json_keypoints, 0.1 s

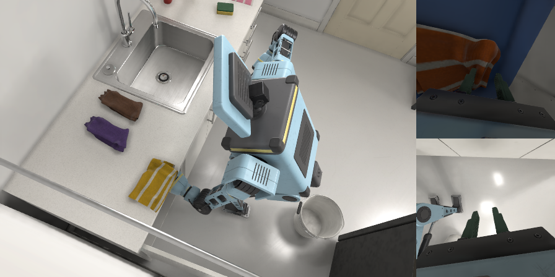R 172 -414 555, 1 1 -100, 17 -99 -1, 30. L 652 201 581, 66 -14 -74, 74 -6 67, 42. Base. Camera 199 672 2173, 7 -43 -90, -95 -31 7
{"right": {"points": [170.2, -415.1, 674.8, 167.3, -389.3, 554.9, 175.9, -439.0, 554.6]}, "left": {"points": [572.5, 217.6, 669.8, 674.6, 199.1, 602.0, 629.2, 202.8, 560.6]}, "base": [0.0, 0.0, 0.000]}

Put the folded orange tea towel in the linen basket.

{"right": {"points": [170.2, -415.2, 674.7, 167.3, -389.5, 554.8, 175.9, -439.1, 554.6]}, "left": {"points": [560.8, 219.1, 686.8, 666.3, 200.1, 624.7, 623.1, 203.5, 580.9]}}
